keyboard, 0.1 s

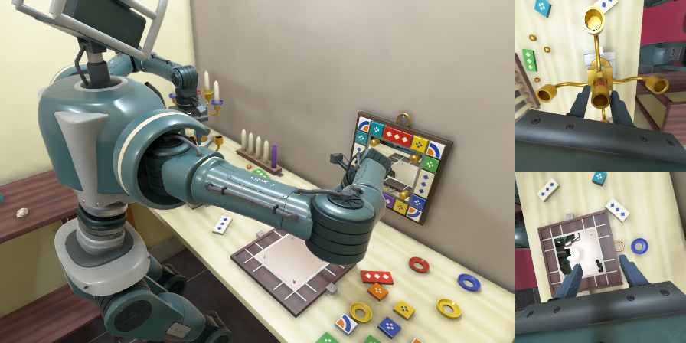R 195 556 680, -28 91 31, 75 0 66, 67. L -207 489 960, 0 100 0, -92 0 -40, 36. Base. Camera 707, 1 53 85, 100 -1 0

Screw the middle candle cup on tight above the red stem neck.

L> e11 x19
